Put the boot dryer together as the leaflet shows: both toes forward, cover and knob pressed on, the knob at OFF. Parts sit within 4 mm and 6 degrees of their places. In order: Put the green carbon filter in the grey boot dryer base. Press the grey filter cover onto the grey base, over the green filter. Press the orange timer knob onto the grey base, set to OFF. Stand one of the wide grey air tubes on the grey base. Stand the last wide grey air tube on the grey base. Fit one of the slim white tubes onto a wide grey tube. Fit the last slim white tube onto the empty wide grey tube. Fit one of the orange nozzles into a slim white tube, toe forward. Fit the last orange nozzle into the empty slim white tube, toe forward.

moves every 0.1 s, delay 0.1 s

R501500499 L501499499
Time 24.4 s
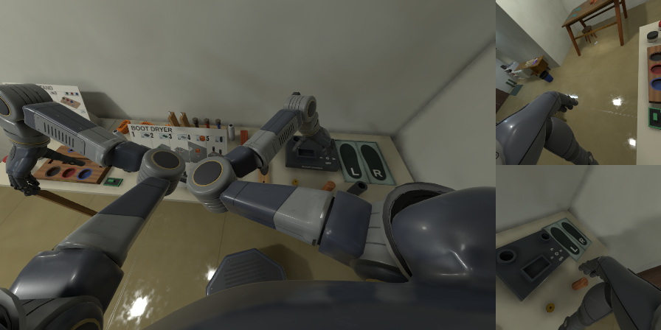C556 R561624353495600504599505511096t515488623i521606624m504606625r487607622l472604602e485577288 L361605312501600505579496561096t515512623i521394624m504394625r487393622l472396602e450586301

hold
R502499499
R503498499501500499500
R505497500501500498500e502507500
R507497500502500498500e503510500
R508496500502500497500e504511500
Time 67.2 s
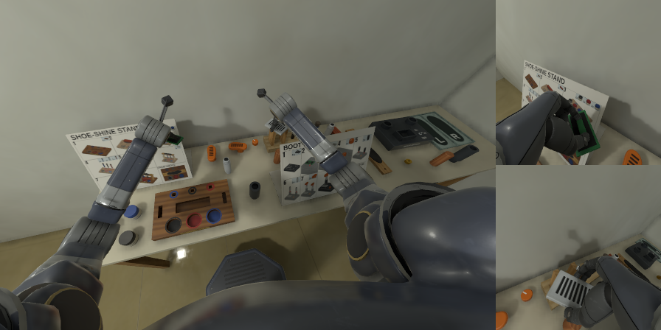C556 R534631392480596517566500575052t515513625i524581626m507581625r490543556l478542551e577606306 L423622366518587546593500463012t516471625i515432626m507456568r490458561l478460555e407609268

B500460500
B500457500
B500453500
B500450500
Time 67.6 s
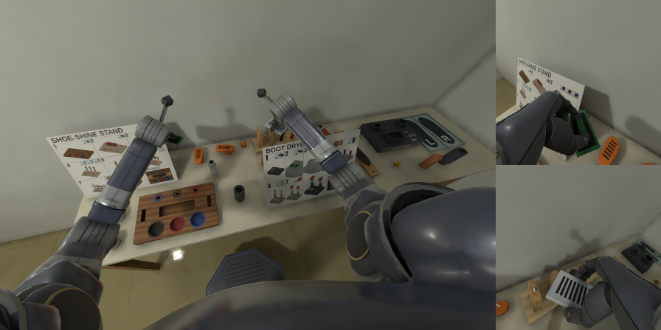C556 R534631392480596517566500575052t515513625i524581626m507581625r490543556l478542551e577606306 L423622366518587546593500463012t516471625i515432626m507456568r490458561l478460555e407609268

B500447500
B500445500
B500442500
B501439500
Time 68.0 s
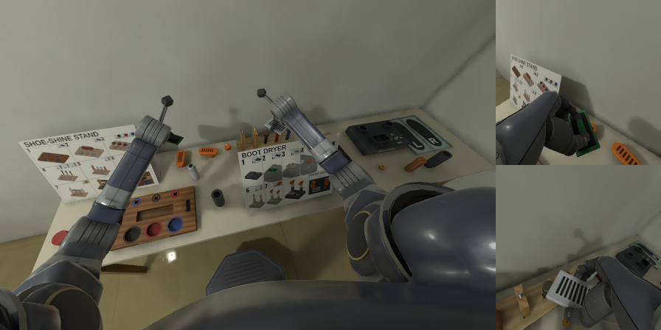C556 R534631392480596517566500575052t515513625i524581626m507581625r490543556l478542551e577606306 L423622366518587546593500463012t516471625i515432626m507456568r490458561l478460555e407609268

B501437500
B500435500
B500434499
B500432499
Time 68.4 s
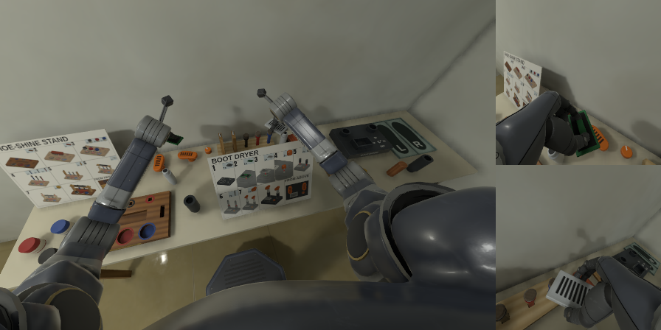C556 R534631392480596517566500575052t515513625i524581626m507581625r490543556l478542551e576606306 L423622366518587546593500463012t516471625i515432626m507456568r490458561l478460555e407609267

B500431500
B500429501
B500429500
B500428500
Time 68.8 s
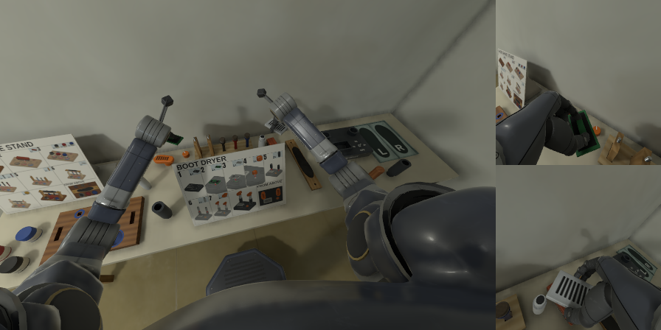C556 R534631392480596517566500575052t515513625i524581626m507581625r490543556l478542551e576606306 L423622366518587546593500463012t516471625i515432626m507456568r490458561l478460555e407609267

B500428500
B500428500
B500428499
B501429500
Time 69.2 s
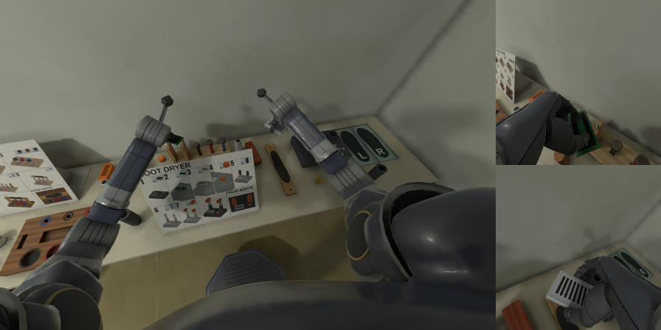C556 R534631392480596517566500575052t515513625i524581626m507581625r490543556l478542551e576606306 L423622366518587546593500463012t516471625i515432626m507456568r490458561l478460555e406609267

B501430500
B500430500
B500431500
B500433500
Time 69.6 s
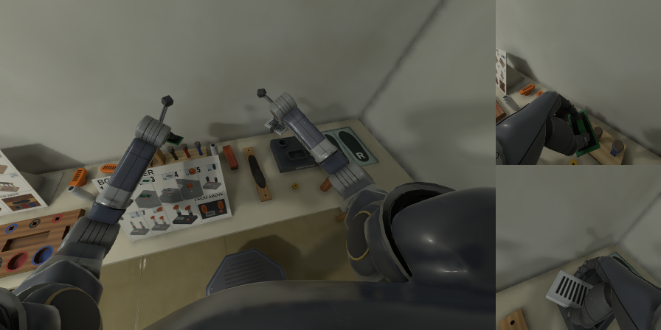C556 R534631392480596517566500575052t515513625i524581626m507581625r490543556l478542551e576606306 L423622366518587546593500463012t516471625i515432626m507456568r490458561l478460555e406609267

B500435500
B500436500
B500439500
B500441500
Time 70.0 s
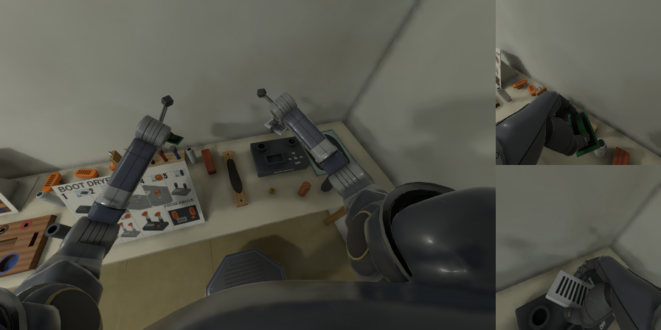C556 R534631392480596517566500575052t515513625i524581626m507581625r490543556l478542551e576606306 L423622366518587546593500463012t516472625i515432626m507456568r490458561l478460555e406609267

B500443500
B500446500
B500450500
B500453500
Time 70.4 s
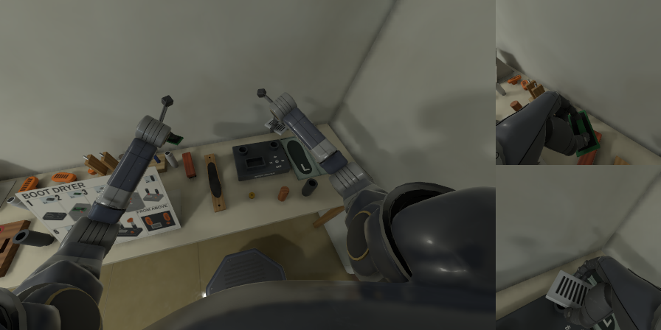C556 R534631392480596517566500575052t515513625i524581626m507581625r490543556l478542551e576606306 L423622366518587546593500463012t516472625i515432626m507456568r490458561l478460555e406609267

B500455500
B500458500
B500462500
B500467499
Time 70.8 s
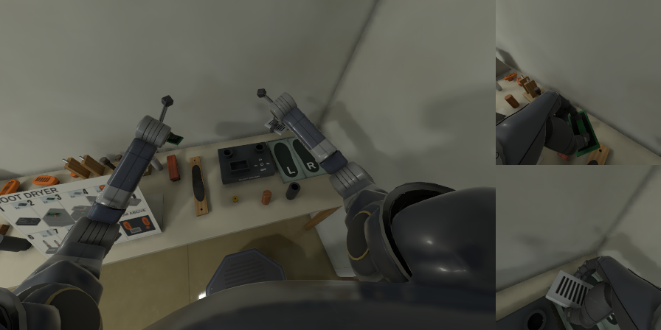C556 R534631392480596517566500575052t515513625i524581626m507581625r490543556l478542551e576606306 L423622366518587546593500463012t516472625i515432626m507456568r490458561l478460555e406609267

B501470500
B501474500
B500478500
B500482500
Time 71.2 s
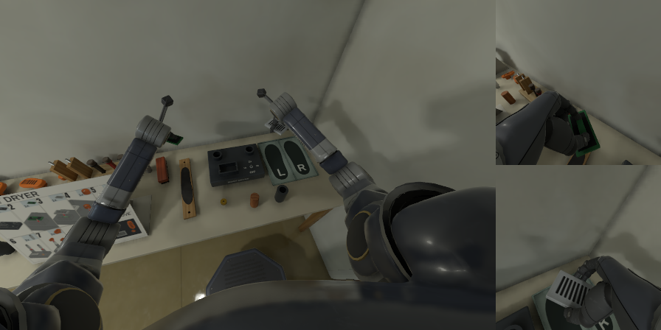C556 R534631392480596517566500575052t515513625i524581626m507581625r490543556l478542551e576606306 L423622366518587546593500463012t516472625i515432626m507456568r490458561l478460555e406609267

B500486500
B500491500
B500495500
hold
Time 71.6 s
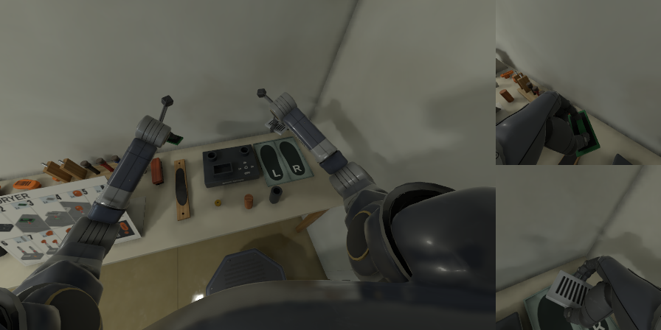C556 R534631392480596517566500575052t515513625i524581626m507581625r490543556l478542551e576606306 L423622366518587546593500463012t516472625i515432626m507456568r490458561l478460555e406609267

hold
hold
hold
hold
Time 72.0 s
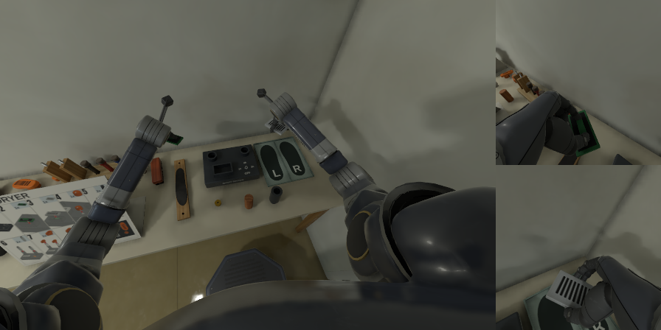C556 R534631392480596517566500575052t515513625i524581626m507581625r490543556l478542551e576606306 L423622366518587546593500463012t516471625i515432626m507456568r490458561l478460555e407609267

L512506496500498500500
L523513494500494500500
L534520491501490500500
L541524490501487500500
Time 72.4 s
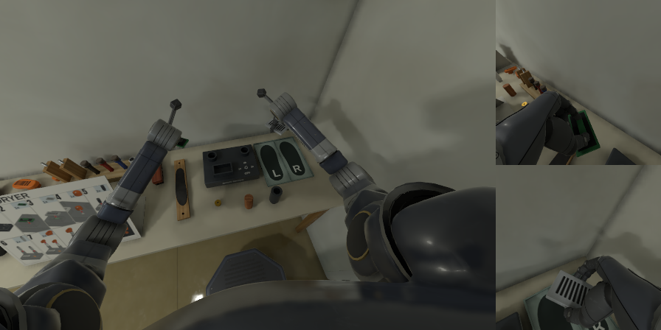C556 R534631392480596517566500575052t515513625i524581626m507581625r490543556l478542551e576606306 L432628364515586548596500471012t516471625i515432626m507456568r490458561l478460555e412612269

L545525489501484500500e530505517
L545525489501482500500e533501520
L544526489501482500500e538500520
L544526489501482500500e541499519
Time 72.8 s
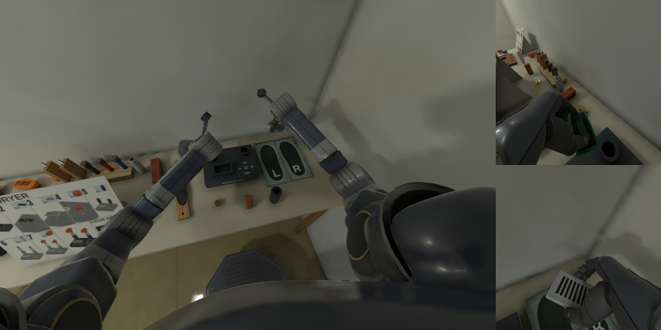C556 R534631392480596517566500575052t515513625i524581626m507581625r490543556l478542551e576606306 L451639360501586552600500497012t516472625i515432626m507456568r490458561l478460555e427614277

L544527489501483500500e543497517
L542528490501486499500e543496513
L533526492501490499500e535497508
L522524494501494500500e525498504
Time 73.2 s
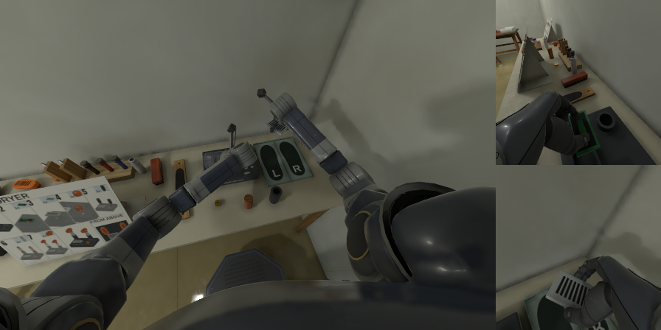C556 R534631392480596517566500575052t515513625i524581626m507581625r490543556l478542551e576606306 L468652356490585552598500519012t516472625i515432626m507456568r490458561l478460555e444612282

L511520496
L503515498500499499500
L500508498
hold
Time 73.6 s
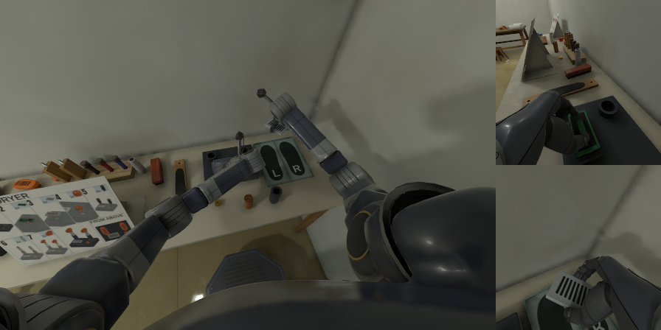C556 R534631392480596517566500575052t515513625i524581626m507581625r490543556l478542551e576606306 L471659356488585552598500522012t516472625i515432626m507456568r490458561l478460555e449613282

L500499499
hold
L499499499
L498502499500501500500
L497505499
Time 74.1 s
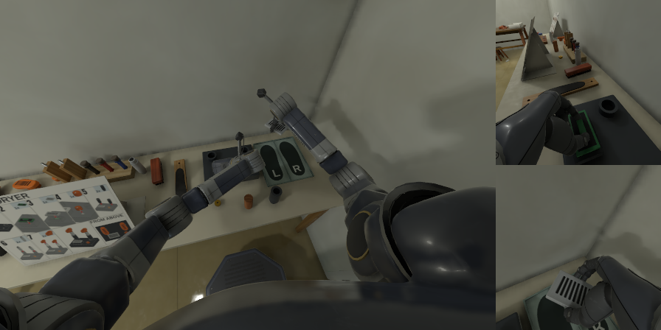C556 R534631392480596517566500575052t515513625i524581626m507581625r490543556l478542551e576606306 L471659356489585552598500521012t516472625i515432626m507456568r490458561l478460555e448613282

L497507499
L498507499
L499508499
L500508499
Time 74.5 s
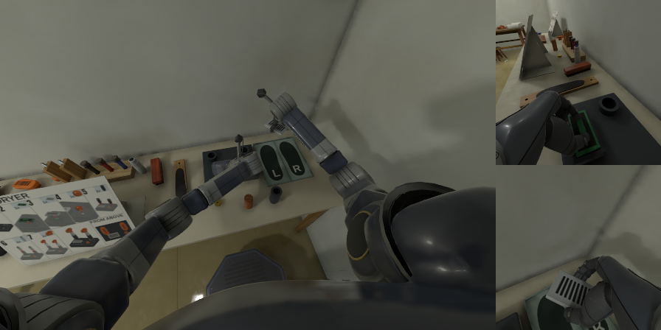C556 R534631392480596517566500575052t515513625i524581626m507581625r490543556l478542551e576606306 L471663356489585552598500521012t516472625i515432625m507456568r490458561l478460555e449613281

L500508499
L499508499
L499508499
L499507498
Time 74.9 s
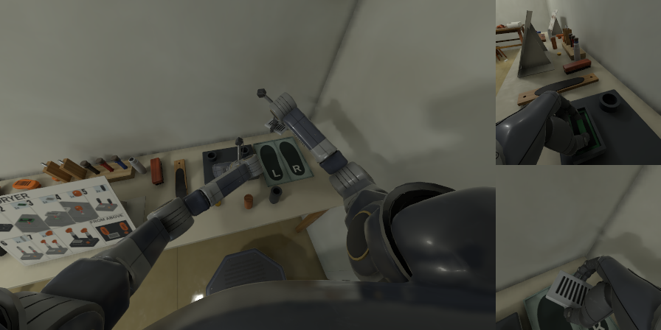C556 R534631392480596517566500575052t515513625i524581626m507581625r490543556l478542551e576606306 L471667356489585552598500521012t516472625i515432625m507456568r490458561l478460555e450614281

L499504498
hold
hold
Lt501496499i500503499
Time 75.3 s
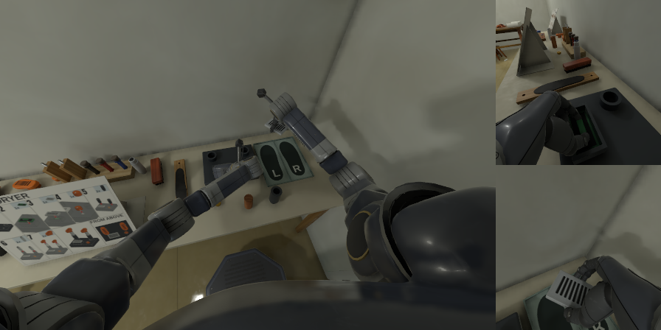C556 R534631392480596517566500575052t515513625i524581626m507581625r490543556l478542551e576606306 L471668356489585552598500521012t516472625i515432625m507456568r490458561l478460555e450614281

L500498499t500499500i500501500
Lt500501500i500499500
L499496499t500502500i500498500
L499489497t500504500i500497500
L498481496t500505500i500496500
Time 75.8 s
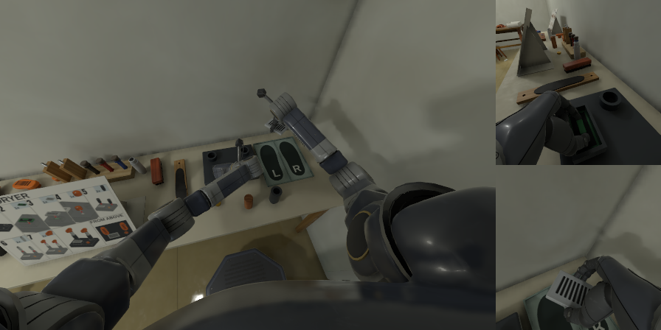C556 R534631392480596517566500575052t515513625i524581626m507581625r490543556l478542551e576606306 L471667356489585552598500521015t516473625i515430625m507456568r490458561l478460555e449614281

L491471499500501500500t499505500i500498500m500500503r500500502l500500502
R497499498 L482462504501502500500m500500505r500502503l500501503e479497503
R488503493500497500500 L473461510503505500500m500500505r500502503l500501504e472496502
R477507486500493500500 L467464516504509501500r500501503e468498498
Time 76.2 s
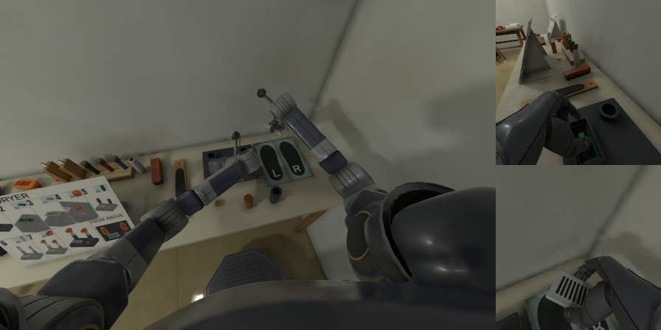C556 R533631392480596517566500575052t515513625i524581626m507581625r490543556l478542551e575607306 L466653357491584553598499518021t516478625i515428626m507457571r490460563l478460557e440613281

R466510480500489499500 L463467518505511501500m500500502e466499494
R459513477500485499500 L461467516506512500500l501500501
R459513477500483500500 L461466509507513500500r500500501
R461513477500482500500e495507495 L462465500507514500500
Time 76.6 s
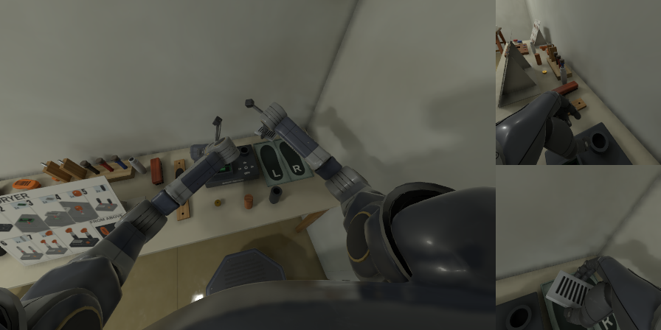C556 R518637383478597513550500586052t515513625i524581626m507581625r490543556l478542551e573611303 L450638365500580560600499501021t516479625i515428626m507457574r490460565l479461559e425614275

R463512478500481500500e497504497 L463464490506513500500
R464511480500481500500e496503498 L465463482506512500500
R464512480500482500500e494503499 L469465477506512499500e475506464
R465512480500482499500e494502500 L472468476505510499500e480505466
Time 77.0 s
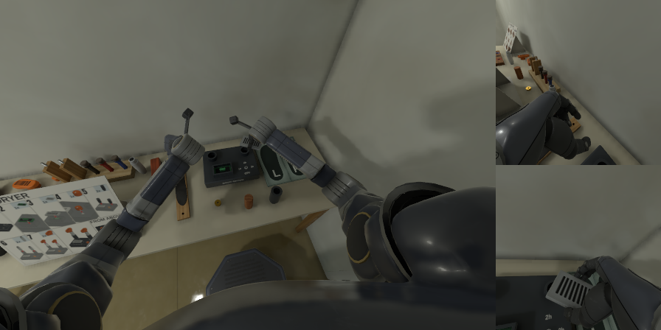C556 R501643374475597506524500597052t515513625i524581626m507581625r490543556l478542551e571613302 L435622360513574566598500480022t516479625i515428626m507457574r490460566l479461559e412617261

R464512479500481500500i498489499e493501502 L477474479503507499500e487503475
R462513479500482500500e491501503 L484481485502504499500e492501484
R460515477500483500500e488501504 L492490492501502500500
R460517477501484500500e486501504
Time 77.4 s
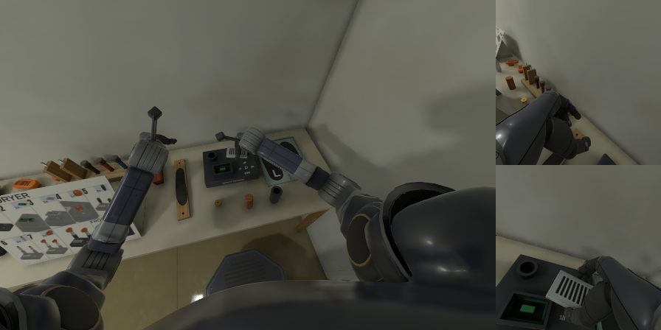C556 R485649365476597499496500600052t515513625i523581626m507580625r490543556l478542551e567613303 L426611352521571568596499471022t516479625i515428626m507457574r490460566l479461559e408618253

R467520481501488500500e486502503
R476520486500492500500
R487517491
R496513496
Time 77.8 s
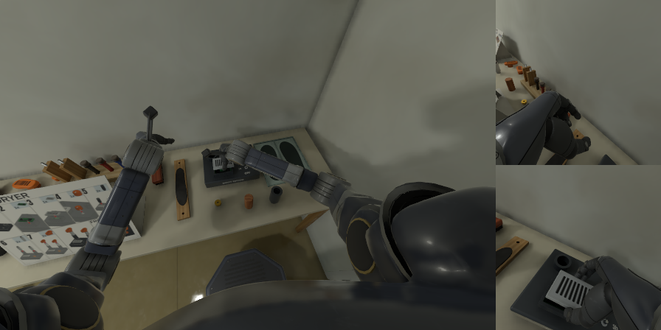C556 R471657357477597496480500598052t515513625i523580626m507580625r490543556l478542551e562614303 L426611352521571568596500471022t516479625i515428626m507457574r490460566l479461559e408618253

R500508499
Rt500521497
hold
hold
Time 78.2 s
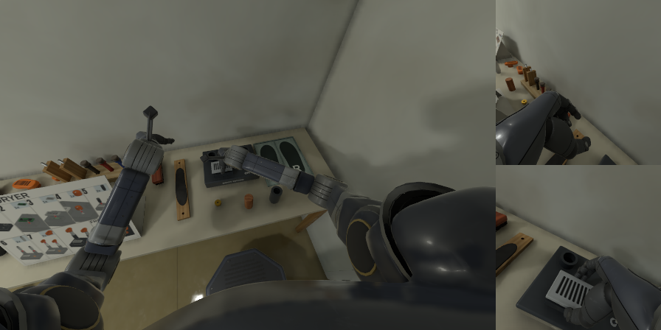C556 R471660357476597496480500598052t515513625i523580626m507580625r490543556l478542551e562615302 L426611352521571568596500471022t516479625i515428626m507457574r490460566l479461559e408618253

hold
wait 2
R501498500
hold
hold
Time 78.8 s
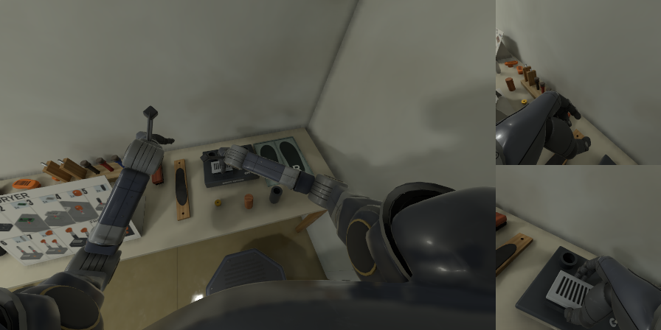C556 R471660357476597496480499598052t515513625i523580626m507580625r490543556l478542551e562615303 L426611352521571568596500471022t516479625i515428626m507457574r490460566l479461559e408618253

hold
R500501498
R500503498500499501500
R500505498
R501505499
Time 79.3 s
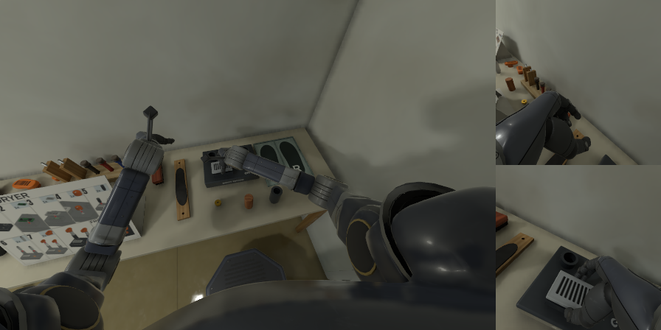C556 R471661357476597495479499598052t515513625i523580626m507580625r490543556l478542551e562616302 L426611352521571568596500471022t516479625i515428626m507457574r490460566l479461559e408618253

R501505499
R501505499
R500504499
hold
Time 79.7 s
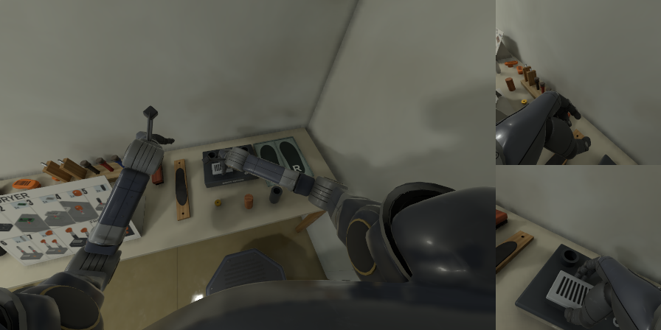C556 R471663357475597496479499598052t514513625i523580626m507581625r490543556l478542551e562616301 L426611352521571568596500471022t516479625i515428626m507457574r490460566l479461559e408618253

hold
hold
R500504498t502525495i500488498m500487497
R500506497t504539489i499481496m499480494l501499501
R501509496499500500500t504542487i499479496m499478494l501499500
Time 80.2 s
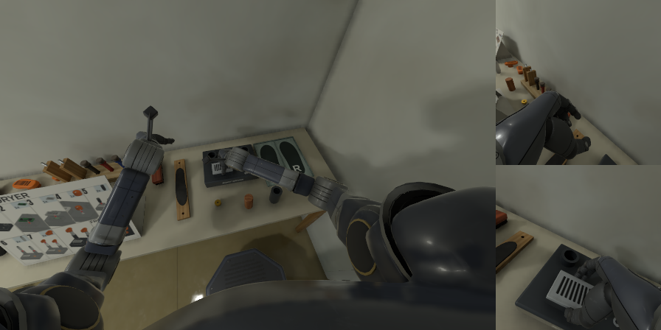C556 R471663357475597496479499598052t515514624i524580625m507581625r490543556l478542551e562616301 L426611352521571568596500471022t516479625i515428626m507457574r490460566l479461559e408618253

R501513495498500499500t504543486i498477495m499476493
R501516494
R501519493m499477493
R501521492497500498500
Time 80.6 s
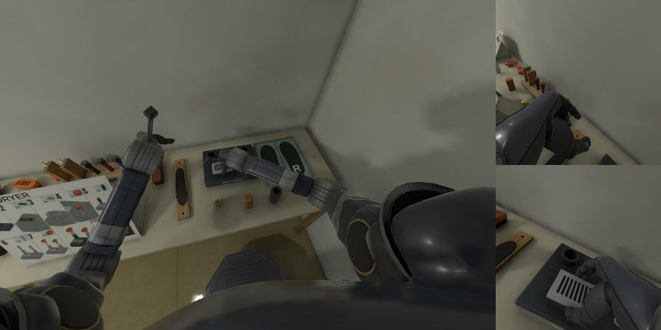C556 R471664358475597496479498598051t515515624i524581625m507581625r490543556l478541551e561617301 L426611353521571568596500471022t516479625i515428626m507457574r490460566l479461559e408618253

R501522492e497501499 L500500500
Re498501499
R501520492
R500514493497500498500
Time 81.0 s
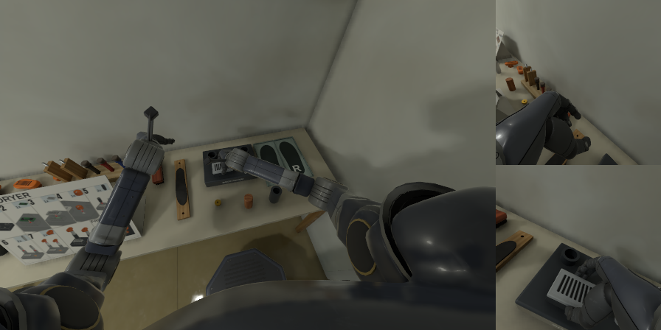C556 R471665358475597496479498598051t515516624i524582625m507582624r490543556l478541551e561616302 L426611353521571568596500471022t516479625i515428626m507457574r490460566l479461559e408618254

R500507495498500499500
R499501497
R499496498499500500500
R499497498500500500500
